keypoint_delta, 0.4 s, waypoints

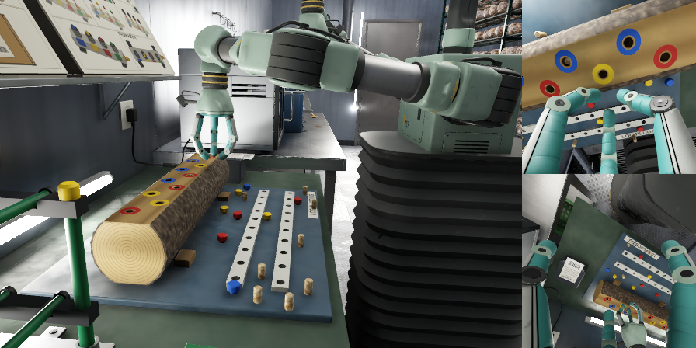R 135 -7 1074, 0 100 0, -10 0 -100, 142, tips 0 -82 147, 71 41 147, -71 41 147. L -108 184 868, -3 100 0, -14 -1 99, 26, tips 0 21 146, 18 -10 147, -18 -10 146. Base. Camera 331, 1 26 97, 100 -2 0

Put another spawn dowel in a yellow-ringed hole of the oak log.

R500500500499500500499500500 L569577544518501496497501505t500500500i500500500m500500500 B500500500
